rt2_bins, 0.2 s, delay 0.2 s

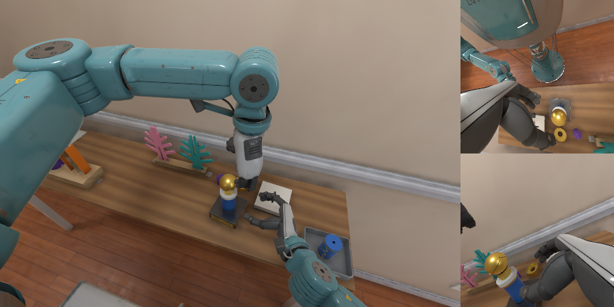R 426 44 917, 32 87 -38, 94 -34 0, 63, tips 15 8 124, 21 86 125, 4 86 125. L 423 108 1076, 47 37 -80, 62 50 60, 65, tips 15 -6 125, 21 -87 125, 4 -86 125. Base. Camera 127 25 1423, 67 22 -71, 31 -95 0

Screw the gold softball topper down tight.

1 128 128 128 128 128 128 87 128 128 128 128 128 128 128 128 128 128 128 128 128 128 128 82 128 128 128 128 128 128 128 128 128 128 128 128
